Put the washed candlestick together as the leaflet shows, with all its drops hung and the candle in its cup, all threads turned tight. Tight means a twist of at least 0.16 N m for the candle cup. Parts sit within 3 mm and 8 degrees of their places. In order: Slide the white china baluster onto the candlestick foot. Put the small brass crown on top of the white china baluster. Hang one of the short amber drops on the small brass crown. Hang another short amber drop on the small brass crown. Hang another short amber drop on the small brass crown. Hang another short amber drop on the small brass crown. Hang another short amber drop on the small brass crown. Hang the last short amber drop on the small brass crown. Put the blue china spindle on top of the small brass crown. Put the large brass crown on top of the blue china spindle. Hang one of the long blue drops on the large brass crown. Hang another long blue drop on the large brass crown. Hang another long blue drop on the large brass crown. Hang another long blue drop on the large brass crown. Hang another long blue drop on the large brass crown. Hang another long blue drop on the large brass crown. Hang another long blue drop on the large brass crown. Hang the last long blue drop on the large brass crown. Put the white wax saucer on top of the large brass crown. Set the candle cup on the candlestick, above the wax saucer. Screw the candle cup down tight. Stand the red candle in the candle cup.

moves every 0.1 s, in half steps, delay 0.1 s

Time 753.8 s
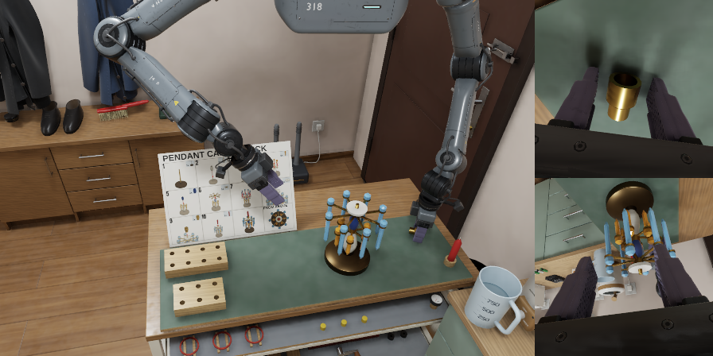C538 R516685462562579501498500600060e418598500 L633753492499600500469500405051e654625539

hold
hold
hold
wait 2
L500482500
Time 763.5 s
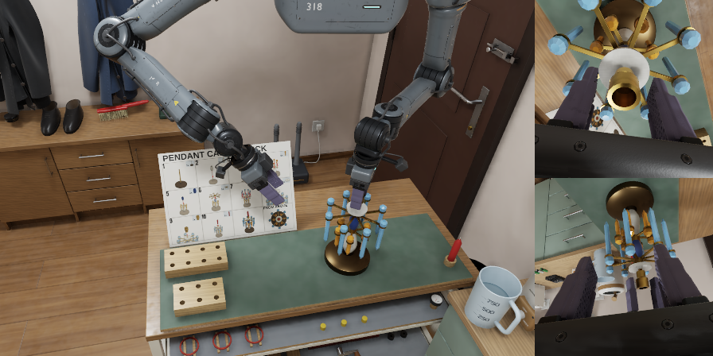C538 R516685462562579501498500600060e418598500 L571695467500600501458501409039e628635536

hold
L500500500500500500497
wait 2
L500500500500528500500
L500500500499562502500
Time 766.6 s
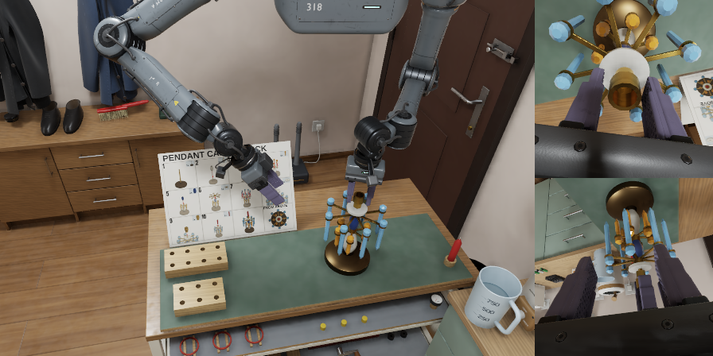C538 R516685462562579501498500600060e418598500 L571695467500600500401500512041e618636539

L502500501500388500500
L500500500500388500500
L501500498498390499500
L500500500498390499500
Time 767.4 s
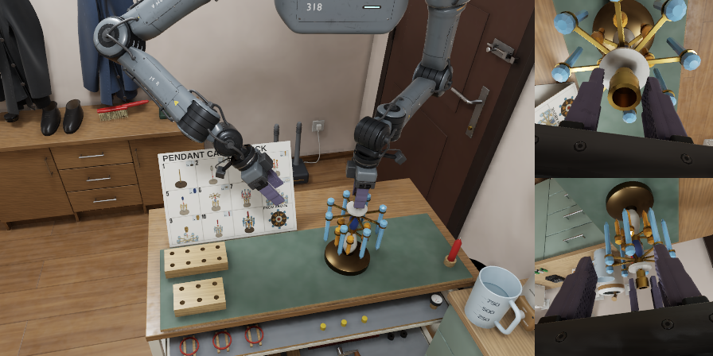C538 R516685462562579501498500600060e418598500 L571695467500600500502500400041e629635537

L500500500500390500500
L500500500500388500500
L500500500500390500500
L500500500500390500500
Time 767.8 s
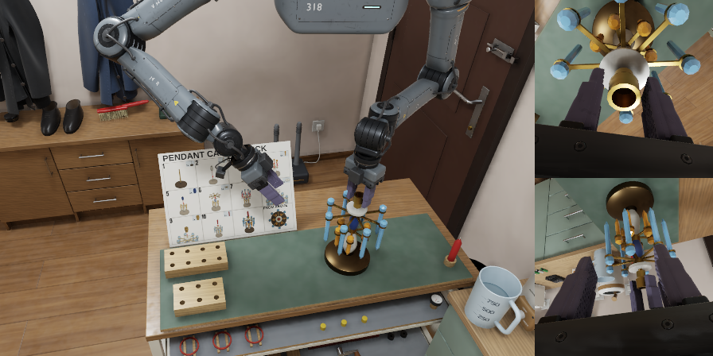C538 R516685462562579501498500600060e418598500 L571695467500600500577500436041e631635534

L500500500500390500500
L500500500500390500500e505502471
L500500500500390500500
L500500500500388500500
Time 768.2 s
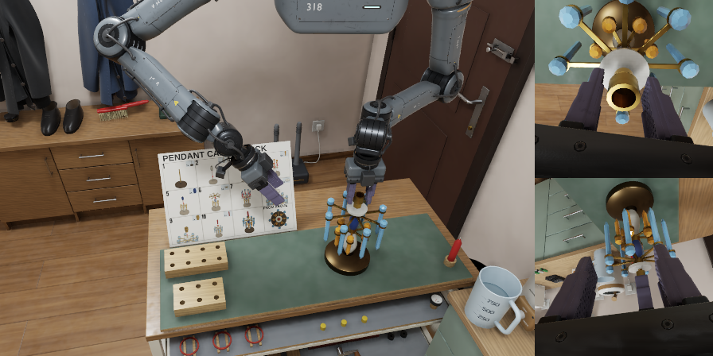C538 R516685462562579501498500600060e418598500 L571695467500600500599500515041e632636529

L500500500500388500500
L500498500500390500500
L500500500500390500500
L500500500500390500500
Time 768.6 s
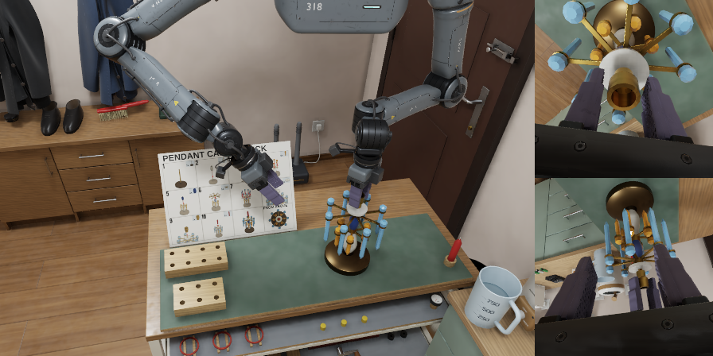C538 R516685462562579501498500600060e418598500 L571695467500600500554500584041e633636523

L499500502500390500500e498500483
L500500500500390500500e498500499
L500500500500390500500e499502502
L500500500500388500500e500502500
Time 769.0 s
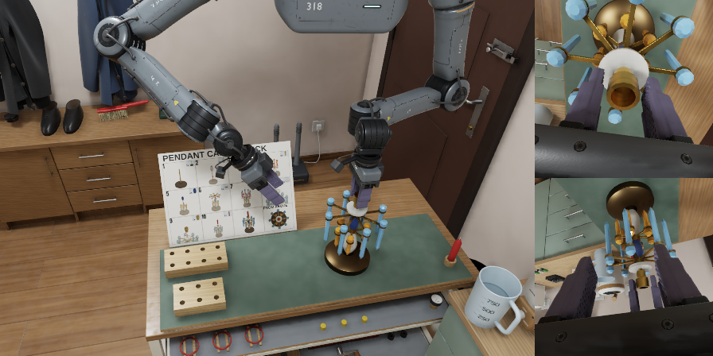C538 R516685462562579501498500600060e418598500 L571695467500600500462500593041e632637519

L500500500500388500500e498500499
L500500500500392500500e499500494
L498500499500408500500
L500500500500430500487e500502493
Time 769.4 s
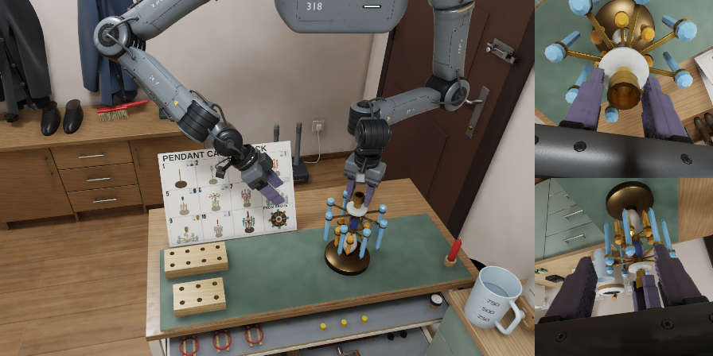C538 R516685462562579501498500600060e418598500 L571695467500600500410500543041e632637519

L500500500500462500500
L502500501500488500500
L498500499500498500500
L500500500
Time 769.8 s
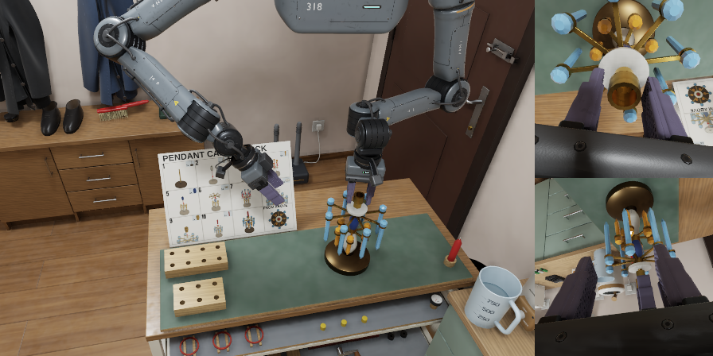C538 R516685462562579501498500600060e418598500 L571695467500600500401500511041e632637518

L500500500
hold
hold
L500500500500530500500
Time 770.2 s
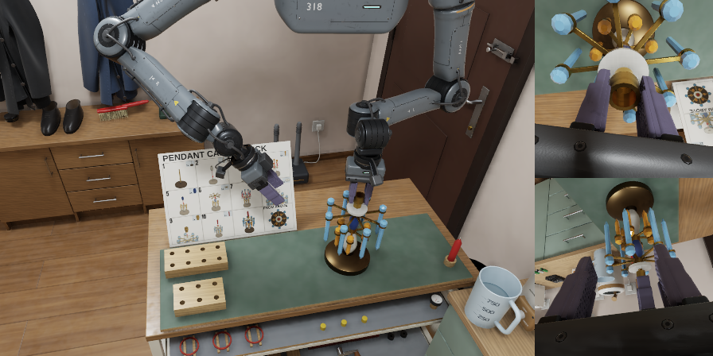C538 R516685462562579501498500600060e418598500 L571695467500600500401500511030e632637518

L500500500500562500500
L498500499500588500500
L498500499500606500500
L498500499500612500500
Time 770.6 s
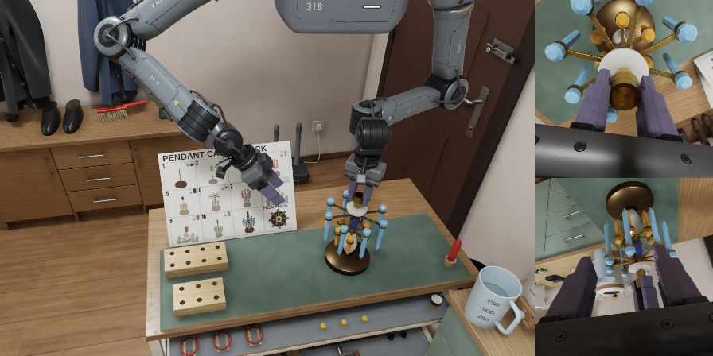C538 R516685462562579501498500600060e418598500 L571695467500600500426500567030e632637523

L498500499500612500500
L498500499500614500500
L498500499500614500500
L498500499500612500500
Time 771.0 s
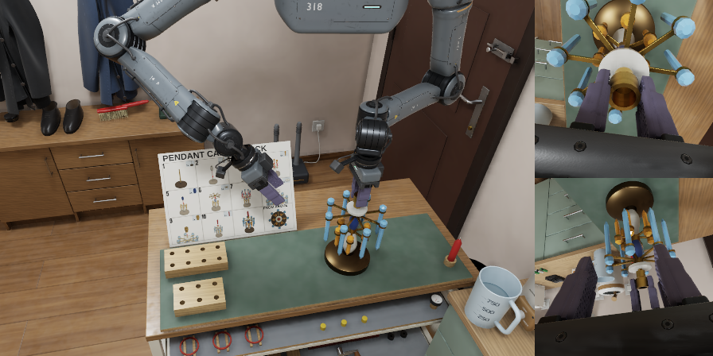C538 R516685462562579501498500600060e418598500 L571695467500600500493500600030e632636527

L498500499500612500500
L498500499500612500500
L497500500500612500500
L499500502500614500500
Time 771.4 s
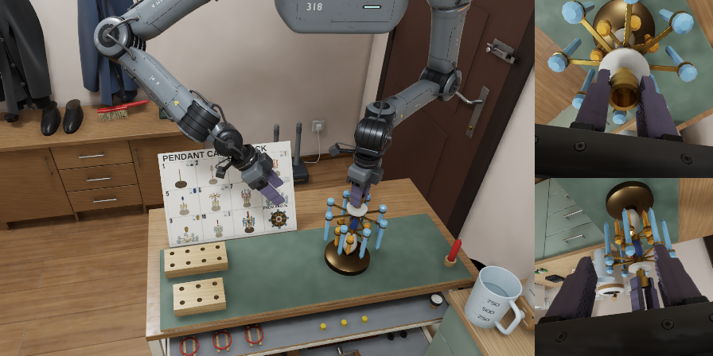C538 R516685462562579501498500600060e418598500 L571695467501600500571500570030e632636532

L499500502502614501500
L499500502502612501500
L500500500500612500500
L500500500500614500500
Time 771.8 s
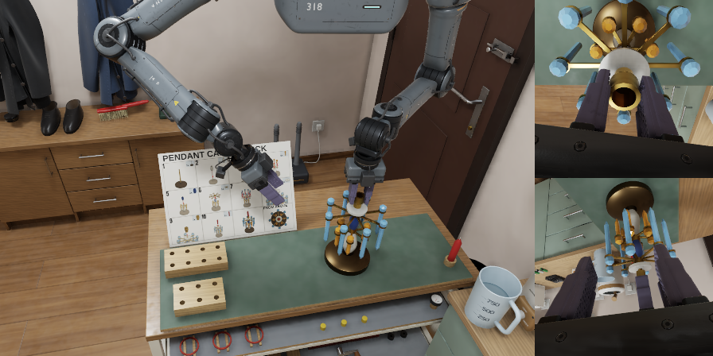C538 R516685462562579501498500600060e418598500 L571695467500600500600500491030e629635536

L500500500500614500500
L500500500500614500500
L500500500500612500500
L500500500500612500500
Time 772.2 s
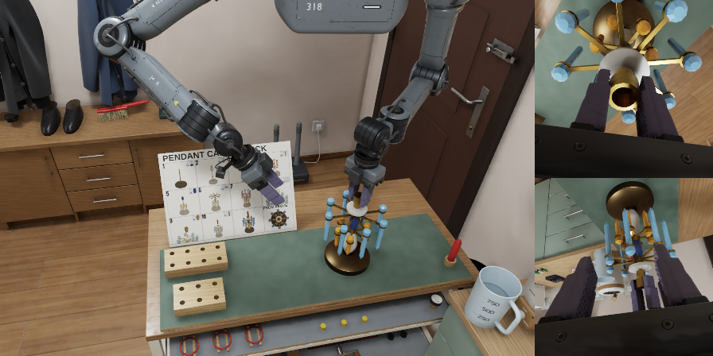C538 R516685462562579501498500600060e418598500 L571695467500600500557500418030e626635538

L500500500500612500500
L500500500500612500500
L500500500500614500500
L500500500500614500500e465504493
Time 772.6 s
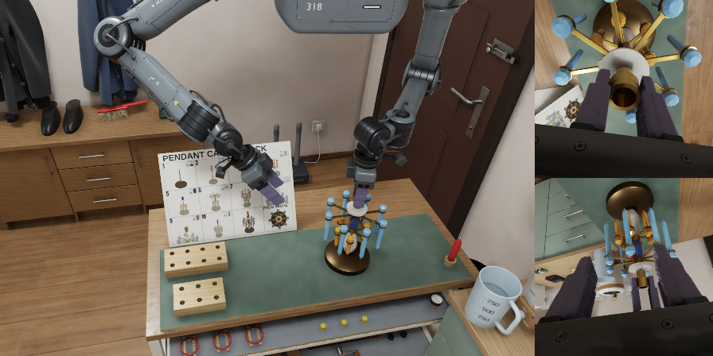C538 R516685462562579501498500600060e418598500 L571695467500600500475500403030e620636539

L500500500500612500500
L500500500500612500500
L500500500500614500500
L500500500500614500500e479502494
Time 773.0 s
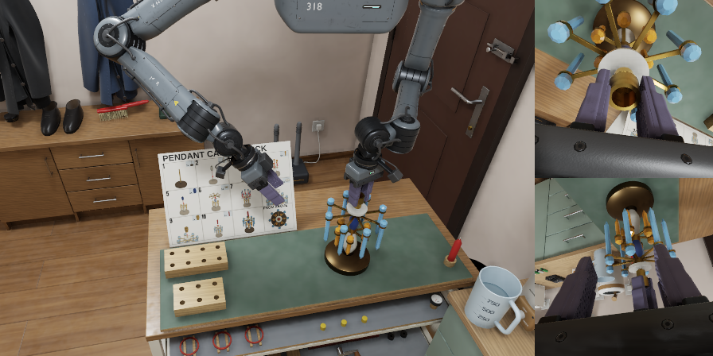C538 R516685462562579501498500600060e418598500 L571695467500600500410500457030e613636538

L500500500500612500500e497502498
L500500500500612500500e501500498
L500500500500614500500e501500498
L498500499500614500500e498500499
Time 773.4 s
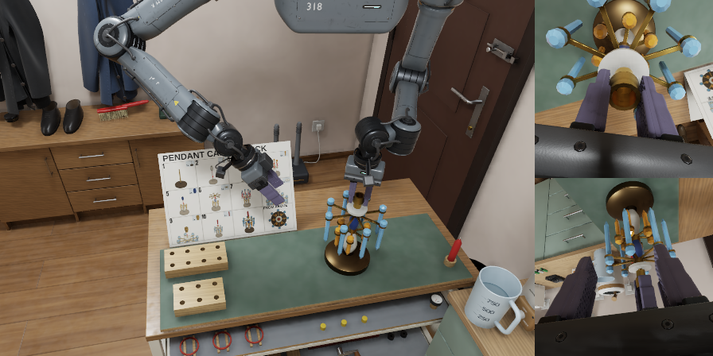C538 R516685462562579501498500600060e418598500 L571695467500600500409500541030e611637537

L498500499500610500500e497502498
L498500499500594500500
L498500499500572500511e496500499
L498500499500540500500
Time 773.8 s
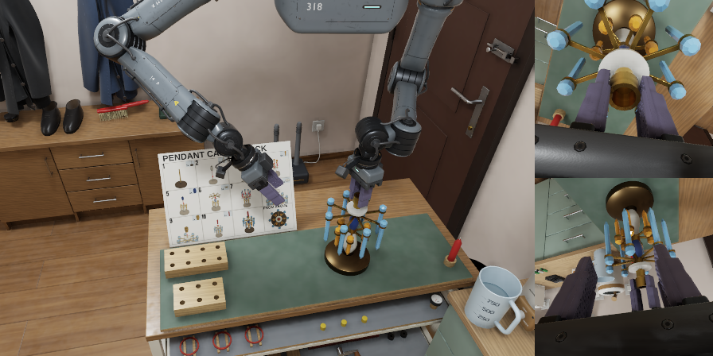C538 R516685462562579501498500600060e418598500 L571695467501600500463500593030e609637537

L498500499500514500500
hold
hold
hold
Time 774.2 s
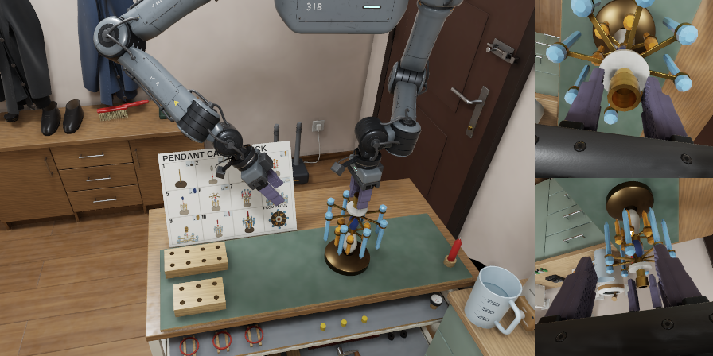C538 R516685462562579501498500600060e418598500 L571695467500600500474500597041e609637536

hold
hold
L500500503499470502500
L500500503499438502500
L502500501500412500500
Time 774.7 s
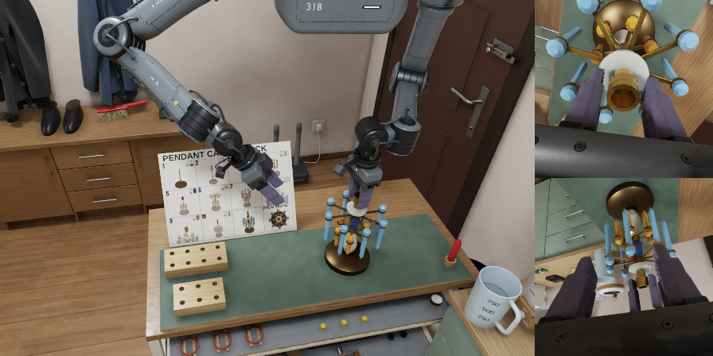C538 R516685462562579501498500600060e418598500 L571695467500600500459500591041e611637537

L500500500500396500500
L500500500500388500500
L500500500499388502500
L500500500499388502500
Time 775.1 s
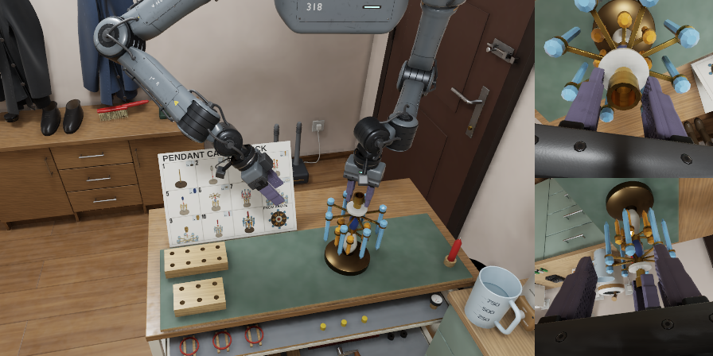C538 R516685462562579501498500600060e418598500 L571695467500600500406500534041e616636538

L502500501500386500500
L500500500500386500500
L500500500500388500500
L500500500500388500500
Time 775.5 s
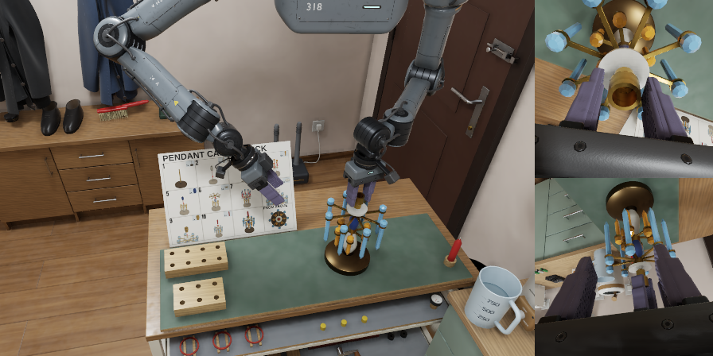C538 R516685462562579501498500600060e418598500 L571695467500600500413500450041e622636539

L500500500500388500500
L500500500500388500500
L500500500501388498500
L500498500501388498500
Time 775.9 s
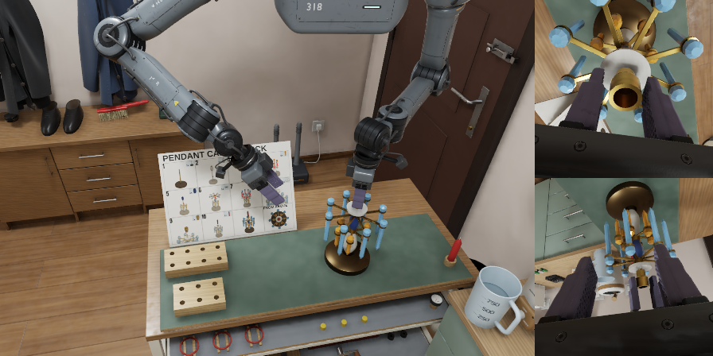C538 R516685462562579501498500600060e418598500 L571695467500600500482500402041e627635538

L500500500498388499500
L500500500498386499500
L501500498500386500500
L500500500500388500500
